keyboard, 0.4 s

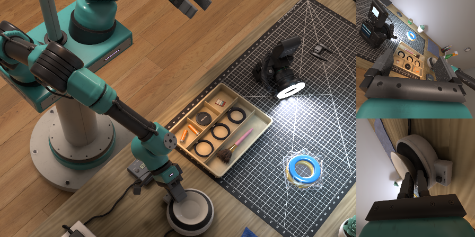R 67 1534 651, 53 60 -60, -38 80 47, 13. L 118 1243 1168, 73 28 -63, -48 -44 -76, 94. Camera 1590, 4 85 52, 100 -4 0

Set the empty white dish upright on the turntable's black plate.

R> d1 f1 z10
